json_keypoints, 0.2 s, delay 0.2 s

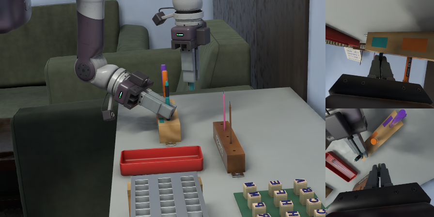R 500 -89 140, 0 0 -100, 66 75 0, 11. L 437 -105 69, 72 -55 -43, 61 79 0, 9. Base. Camera 165 -1286 466, 20 93 -31, 97 -23 -6
{"right": {"points": [499.9, -89.1, 260.5, 489.8, -100.5, 140.4, 510.5, -77.1, 140.5]}, "left": {"points": [350.7, -38.4, 119.6, 445.3, -93.5, 68.5, 427.9, -116.2, 68.6]}, "base": [0.0, 0.0, 0.000]}

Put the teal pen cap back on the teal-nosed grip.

{"right": {"points": [480.6, -93.3, 306.0, 476.3, -102.4, 186.0, 484.5, -84.0, 186.0]}, "left": {"points": [350.5, -38.5, 119.9, 442.3, -97.0, 68.4, 430.0, -112.9, 68.5]}}
